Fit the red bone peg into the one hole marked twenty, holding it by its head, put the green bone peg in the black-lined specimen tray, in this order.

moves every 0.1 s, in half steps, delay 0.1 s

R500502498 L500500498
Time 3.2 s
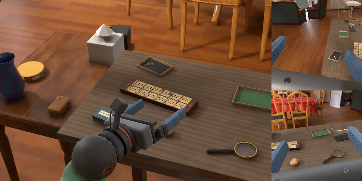C536 R505659452563507577576477439110e401751364 L421642629598507482481530407110e312743600

R502504510498502502500
R503504530493504509496
R505506556488504516500 L502502498
R504510576485506523488
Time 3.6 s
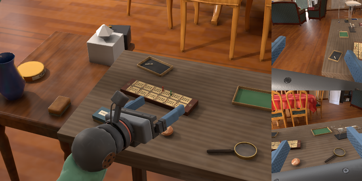C536 R505659457564513576576478439106e404750366 L421642629598507482481530407110e312743601

R504516590484508525500
R503520597480510527488e573468580
R501524599480510529500e570466588
R501526597480510529488e567464589
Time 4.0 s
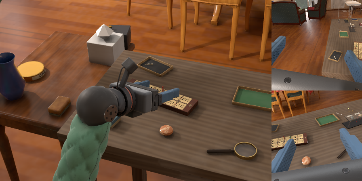C536 R506663478564535568576485436082e418744379 L421642629598507482480530407110e312743600

R501530595480510527500e561462590
R501532597478508528488e555462595
R499536597478508530500e560446572
R499538597480510529488e572422533
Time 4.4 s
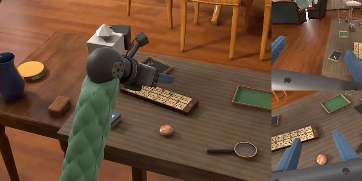C536 R506670500559558556574491433058e431737399 L421642629598507482481530407110e312743600

R500542589480510527500e577410512
R499546587480508529488e574404519
R499550585480508529500e567404528
R499554585482508529488e558406537
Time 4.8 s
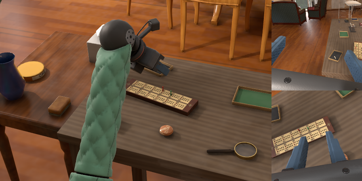C536 R507679521548578541570495428034e446718404 L421642629598507482481530407110e312743600

R500562581482508529500e550410545
R502570575480508529496e534432563
R501574561482508527500e512468575
R503572544486508525500e502486564
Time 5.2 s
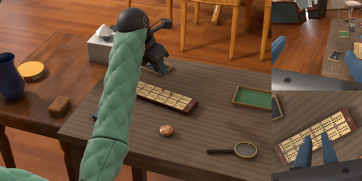C536 R507694538532591525565498424018e457700414 L421642629598507482480530407110e312743600

R502560528489506518500e506478540
R502542512492504511500e507478521
R502524502497502507500e504488512
L499500496
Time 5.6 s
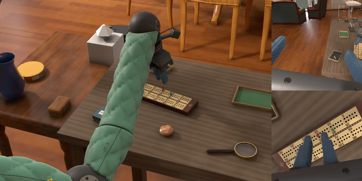C536 R508705544521596516561499421018e458696423 L421642629598507482480530407110e312743600

R500502498
hold
hold
R498500498 L498500498
R500504498
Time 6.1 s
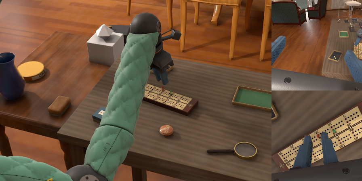C536 R508706544521596516562500421018e458696423 L421642629598507482480530407110e312743600

R502520498 L499500496
R502532498
R502530498500500502500
R502518498
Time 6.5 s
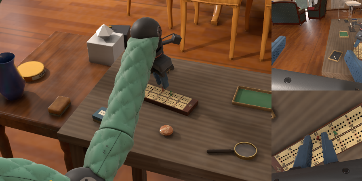C536 R508710544521597516562500421018e457698422 L421642629598507482480530407110e312743600

R500506498500500500500
hold
R498500498500500500482
hold
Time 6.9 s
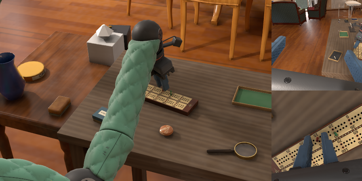C536 R508712544520597516562500421018e457698422 L421642629598507482480530407110e312743600

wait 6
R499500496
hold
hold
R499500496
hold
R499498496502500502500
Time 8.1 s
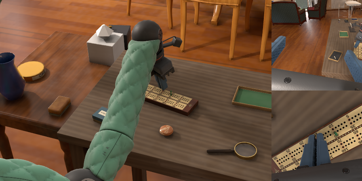C536 R508712544520597516562500421003e457699422 L421642629598507482480530407110e312743600

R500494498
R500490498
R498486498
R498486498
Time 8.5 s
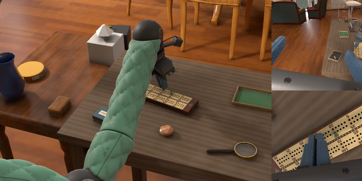C536 R509711544519597517562501421003e457698422 L421642629598507482480530407110e312743600

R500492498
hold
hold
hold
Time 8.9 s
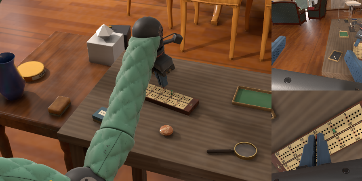C536 R509709544519597517562501421003e457697422 L421642629598507482480530407110e312743600

R483498509500500502500
R469496521501500506500
R467500523501500506500
R474504518501500504500
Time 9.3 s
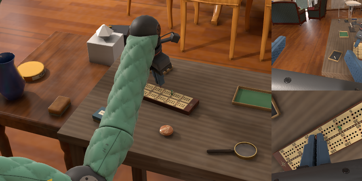C536 R505708546517597517562503421003e457698424 L421642629598507482480530407110e312743600

R483504511
R494504503
hold
hold
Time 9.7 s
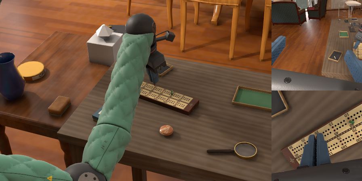C536 R502709549516597517561504421003e456698427 L421642629598507482480530407110e312743600

hold
R499500496492500503500
R499502496485500506500e508472527
R500502498485500504500e514462522
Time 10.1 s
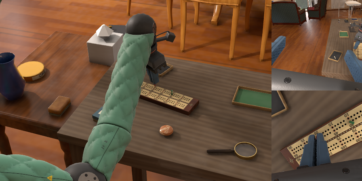C536 R502709549515598515561503421003e456698428 L421642629598507482480530407110e312743600

R500502498490500504500e512466514
L499498496
R499498496498500500500
hold
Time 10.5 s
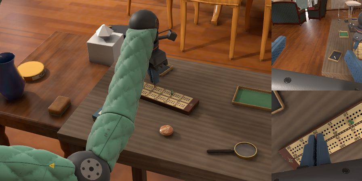C536 R502710549512599507561498421003e459692430 L421642629598507482480530407110e312743600

hold
R500504498500500502500
R500506500499500504500
R500506500
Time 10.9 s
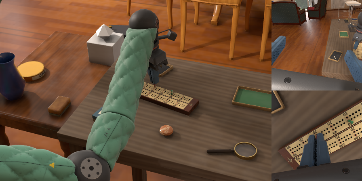C536 R502710549511599506561498421003e459692430 L421642629598507482480530407110e312743600

R498506498
R497508496
R500510498
R500508498
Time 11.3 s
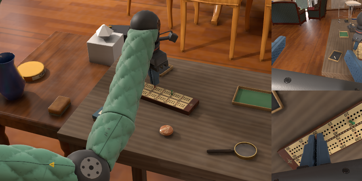C536 R502711549510599506561498421003e458692431 L421642629598507482480530407110e312743600

R498508498
hold
R500502498
hold
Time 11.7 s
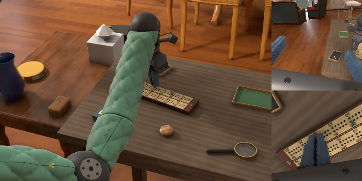C536 R502712549510599506561498421003e458692431 L421642629598507482480530407110e312743600

hold
R500502498500500500515
hold
hold
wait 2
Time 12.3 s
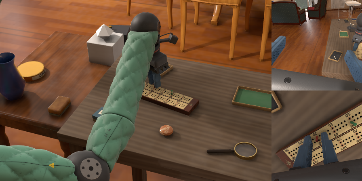C536 R502713549510599505561498421018e458692431 L421642629598507482480530407110e312743600

hold
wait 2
R500490498
R499478496502500498500
R507472491510500488500
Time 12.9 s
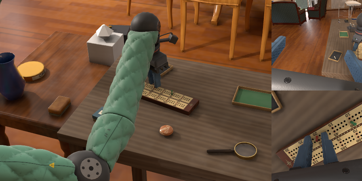C536 R502712549510599505561498421018e458692431 L421642629598507482480530407110e312743600

R514476484517500479500
R523484476520500475500
R529488475522500474500
R530492473524500474500
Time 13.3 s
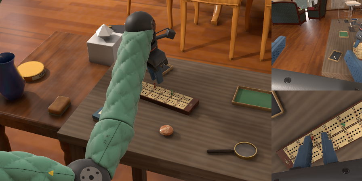C536 R505707546523596516561498421018e459693422 L421642629598507482480530407110e312743600

R530496471524498472500
R528498471524498472500
R526498474522500472500
R521502479517500479500
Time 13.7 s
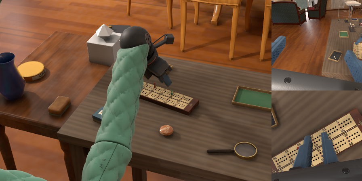C536 R512705541542585532562500421018e458697407 L421642629598507482480530407110e312743600

R512504486512500486500
R505502493
hold
R500502498
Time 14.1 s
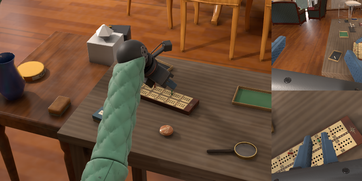C536 R515706538551576540562500421018e456701399 L421642629598507482480530407110e312743600

hold
hold
hold
R502518500
R505534503
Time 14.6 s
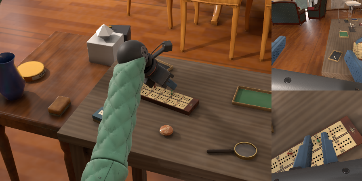C536 R515706538551576540562500421018e456701399 L422642629598507482480530407110e312743600

R504530501
R502514500
R500506498
hold
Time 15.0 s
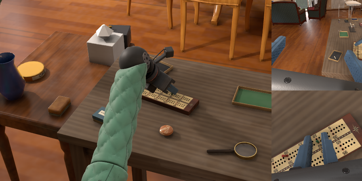C536 R516711539551577540562500421018e455703400 L421642629598507482480530407110e312743600

hold
R499500496500500500482
hold
hold
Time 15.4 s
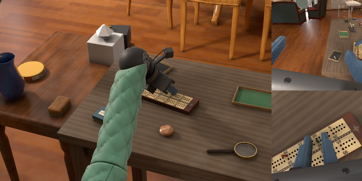C536 R516712539551577539562500421018e455703400 L421642629598507482480530407110e312743600

hold
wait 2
R500498500
R500496500498500498500
R498494498
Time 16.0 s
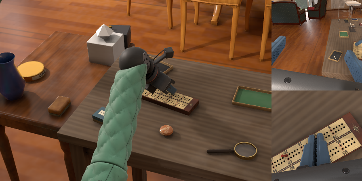C536 R516712539551577539562500421003e455703400 L421642629598507482480530407110e312743600

R497492496
R499486496
R500480498
hold
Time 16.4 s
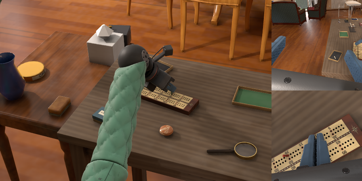C536 R516709539551577539562498421003e456702400 L421642629598507482480530407110e312743600

R500498498
hold
hold
R494486515498498502500
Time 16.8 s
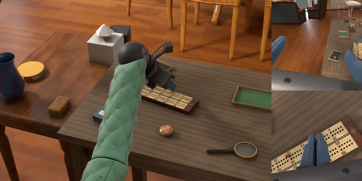C536 R516708539551577539562498421003e456701400 L421642629598507482480530407110e312743600

R490470538495498507500
R486468563493498509500
R482474580492496511500
R481484588492496511500
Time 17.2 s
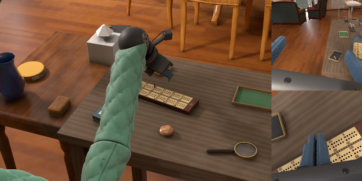C536 R513703549546581536563499422003e458697410 L421642629598507482480530407110e312743600

R480494590492496511500
R478508593492496511500
R479518588491496509500e484484608
R480536580492496511500
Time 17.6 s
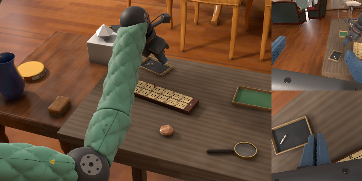C536 R509702570538587532566499425003e458691433 L421642629598507482480530407110e312743600

R484548565492496511500
R492544538495498507500
R496528511498498502500
R498514500
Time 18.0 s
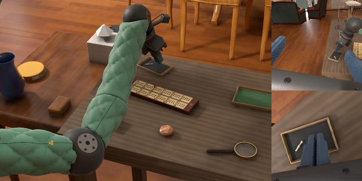C536 R507711582531591527567500426003e454690449 L421642630598507482480530407110e312743600

R500504498500500502500
hold
hold
R499500496
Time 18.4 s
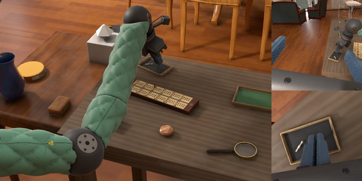C536 R506713582530591527568500426003e454691450 L421642630598507482481530407110e312743600

hold
hold
R499500496
hold
hold
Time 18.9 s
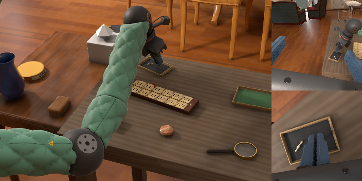C536 R506713582530591527568500426003e454691449 L421642629598507482480530407110e312743600

hold
R500500498
R500502498500500498513
hold
R500500498500500500500
hold
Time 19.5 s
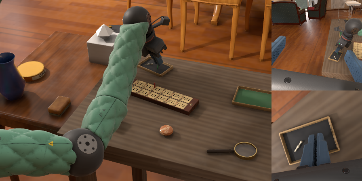C536 R507713582531591527568499426004e454691449 L421642629598507482480530407110e312743600

R497496496502500500500
R495474493505500495500
R490448489509500491523
R481424483514500484500
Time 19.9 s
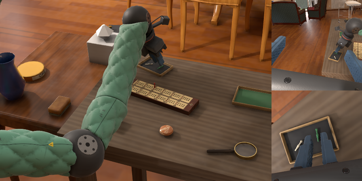C536 R506711581532591529568500426016e454691448 L421642629598507482480530407110e312743600

R471414472517500481523e512500460
R466418467518500483500
R469434470514500486500
R481462483509500491500
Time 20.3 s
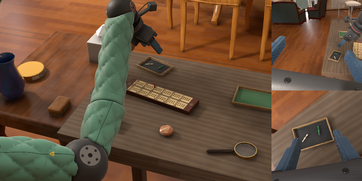C536 R501693577543582539567500426060e457691438 L421642629598507482480530407110e312743600

R493488493
hold
hold
hold
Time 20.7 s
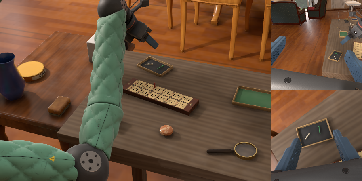C536 R498688575546578542567500426060e458691435 L421642629598507482480530407110e312743600

hold
hold
R498500500
hold
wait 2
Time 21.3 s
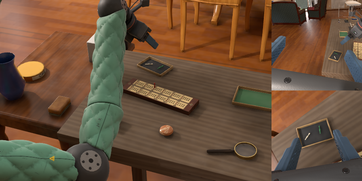C536 R498688575546579542567500426060e458691435 L421642629598507482480530407110e312743600

hold
hold
hold
hold
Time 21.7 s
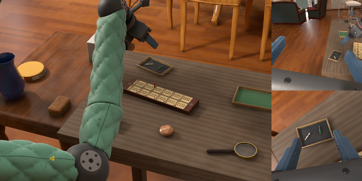C536 R498688575546579542567500426060e458691435 L421642629598507482480530407110e312743600

hold
hold
hold
hold
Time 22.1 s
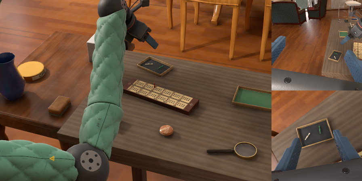C536 R498688575546579542567500426060e458691435 L421642629598507482480530407110e312743600

done
